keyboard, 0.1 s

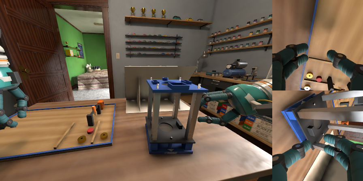R 214 165 269, -75 59 30, -55 -81 22, 22, tips 0 -20 146, 12 19 146, -12 19 146. L -358 156 231, 1 100 0, -34 0 94, 34, tips 0 26 146, 12 -25 147, -12 -25 147. Base. Head 19 17. Camera 286, 0 30 96, 100 0 0

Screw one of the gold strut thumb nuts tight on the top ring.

R> x1 L> a23 f8 q1
